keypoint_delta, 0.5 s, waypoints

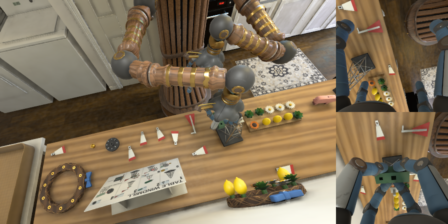R 173 654 293, -1 100 1, 59 0 81, 29, tips 0 -26 177, 23 -6 175, -6 23 175, -23 8 175. L 132 648 528, -10 100 1, -67 -7 74, 195, tips 0 110 179, 110 0 179, 0 -110 179, -110 0 179. Base. Camera 1754, -8 88 46, 100 9 0

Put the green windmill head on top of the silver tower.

R623505519514500509490500488t498518489i481520489m521482489r516478490 L501498500500500500500499500 B500500500
